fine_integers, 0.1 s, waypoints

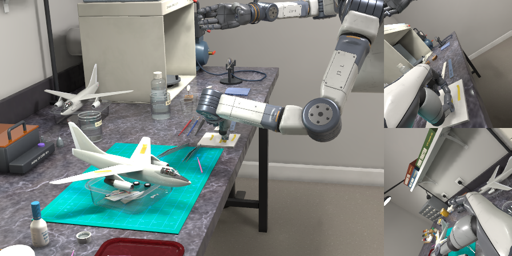R 435 -45 327, 1 100 2, 100 -1 0, 96, tips 15 -12 123, 21 106 124, 4 106 125, -13 107 122, -28 104 102. L 393 120 19, 0 -39 -92, -11 92 -39, 0, tips 17 -39 106, 19 -51 108, 7 -45 63, -10 -42 56, -22 -42 51. Camera 130 1482 505, 24 -92 -32, -97 -24 -4
43470,-4514,32716,-11968,-11885,-12270,9600,1492,-1201,12307,2112,10563,12425,393,10631,12533,-1256,10666,12163,-2815,10435,10224,39275,11971,1914,1658,-30548,6208,0,1733,-3906,10554,1915,-5101,10776,678,-4518,6321,-983,-4230,5634,-2161,-4151,5119

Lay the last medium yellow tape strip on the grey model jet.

43482,-4503,32702,-11967,-11883,-12268,9600,1492,-1200,12307,2113,10562,12425,393,10631,12533,-1256,10666,12164,-2815,10434,10224,39235,11970,2025,1655,-30416,6886,0,1782,-4234,10419,1972,-4601,10458,677,-4499,6380,-993,-4251,5613,-2123,-4153,5113
